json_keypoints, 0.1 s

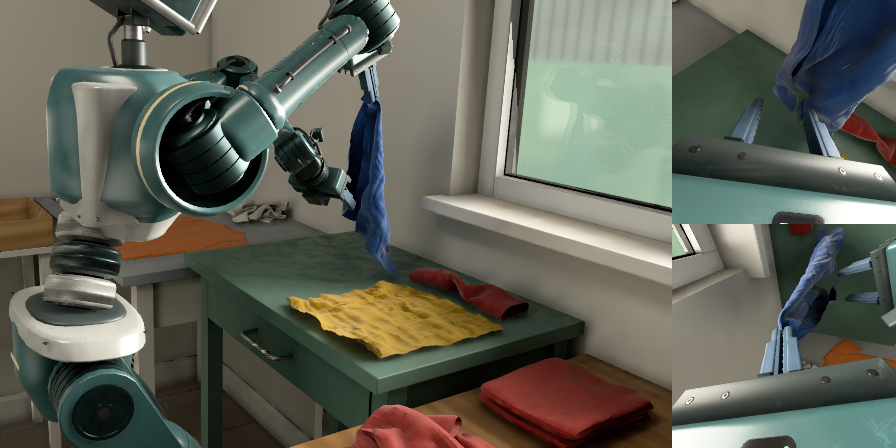R 542 69 1205, 43 20 -88, -89 -10 -45, 2. L 484 88 984, 74 36 -57, 44 -90 -1, 52. Base. Camera -340 -1106 1291, 55 80 -24, 83 -56 4
{"right": {"points": [491.1, 44.5, 1311.1, 551.9, 70.0, 1210.2, 532.5, 67.9, 1200.3]}, "left": {"points": [395.5, 45.0, 1052.4, 499.4, 56.1, 983.3, 468.1, 120.7, 983.9]}, "base": [0.0, 0.0, 0.000]}

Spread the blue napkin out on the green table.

{"right": {"points": [491.0, 44.5, 1311.3, 551.2, 69.9, 1210.1, 533.1, 68.0, 1200.9]}, "left": {"points": [405.9, 50.4, 1040.9, 509.8, 61.3, 971.8, 478.6, 125.9, 972.3]}}
